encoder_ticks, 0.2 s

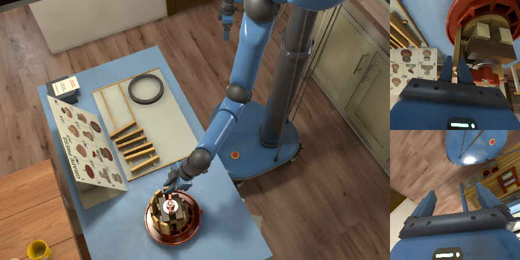R joints 0 -43 132 0 -89 0, 176 -215 909, 0 0 -100, 0 100 0, 94. L joints 66 11 86 26 -75 -52, 374 641 935, 54 16 -83, -28 96 0, 17. Torso joints 802. Base. Camera 206 1213 2355, 5 -51 -86, -100 -7 -2
2044,1558,3549,2048,1038,2052,94,2800,2175,3025,2349,1197,1458,17,802,0,0,2048

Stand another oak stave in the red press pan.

2044,1558,3548,2048,1037,2052,94,2800,2175,3024,2350,1198,1457,25,802,0,0,2048
